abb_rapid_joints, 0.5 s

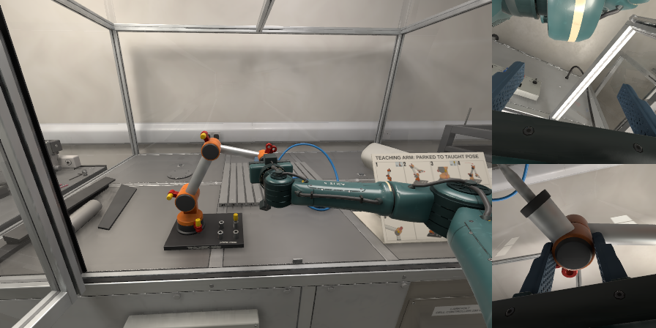R joints 96 57 -97 106 1 -70 91, 639 -343 268, 93 -37 0, 37 93 -4, 43. L joints 17 141 49 112 -15 113 -133, 152 209 419, 2 11 -99, 11 99 11, 110. Torso joints 342. Base. Head -24 19. Camera 114 -39 463, 86 -39 -32, -41 -91 0
T_ROB_R: MoveAbsJ [95.6,57.4,-96.9,106.5,1.2,-70.4,90.9], vmax, fine, tool0;
T_ROB_R: g_MoveTo 42.8;
T_ROB_L: MoveAbsJ [17.4,141.1,48.7,112.1,-15.2,113.5,-133.1], vmax, fine, tool0;
T_ROB_L: g_MoveTo 110.0;
Set_torso [342.0];
Set_base [0.0,0.0,0.0];
Set_head [-24.4,18.9];

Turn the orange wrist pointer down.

T_ROB_R: MoveAbsJ [90.9,58.1,-90.6,107.5,0.6,-70.0,115.1], vmax, fine, tool0;
T_ROB_R: g_MoveTo 32.5;
T_ROB_L: MoveAbsJ [17.5,141.1,48.7,111.9,-15.2,113.6,-133.1], vmax, fine, tool0;
Set_torso [341.2];
Set_base [0.1,0.0,0.0];
